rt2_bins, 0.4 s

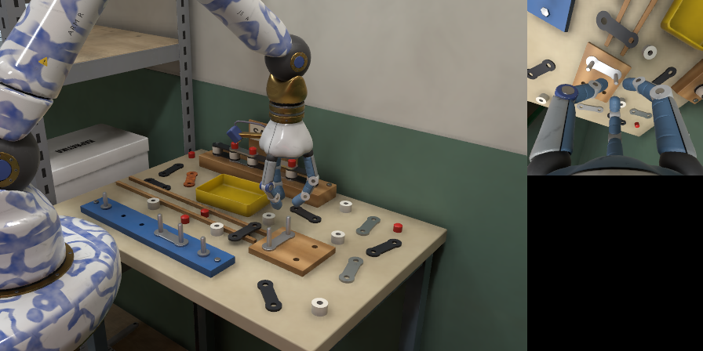R 479 -166 91, 1 1 -100, 100 -1 1, 26, tips 0 -21 146, 18 11 147, -18 10 147. Base. Camera -257 -718 536, 71 58 -40, 63 -77 0

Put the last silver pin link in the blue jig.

0 131 125 123 128 128 129 208 128 128 128 128 128 128 128 128 128 128 128 128
